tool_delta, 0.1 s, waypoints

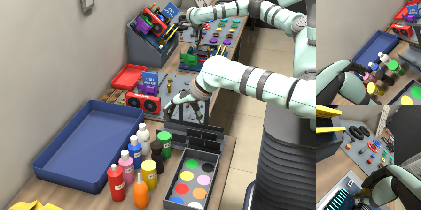R 180 777 1650, -1 100 0, 36 0 93, 13, tips 11 26 105, 20 51 105, 5 53 106. L 55 608 770, 6 100 -2, 94 -6 -33, 81, tips 13 10 103, 18 -89 104, 3 -90 105. Base. Camera 841, -2 58 81, 100 4 0

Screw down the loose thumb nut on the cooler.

R499501500500499432506t501496500i500505500m500504499 L501501499501500500500 B500500500
